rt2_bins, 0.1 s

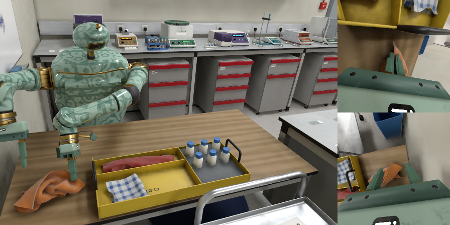R 734 -281 987, 37 1 -93, 0 -100 -1, 59. L 660 -124 842, 53 1 -85, 84 -15 52, 3. Base. Camera 1421 -69 1462, -84 32 -44, 34 94 5

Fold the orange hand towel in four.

0 128 128 128 128 128 128 119 120 128 131 128 131 126 247 128 128 128
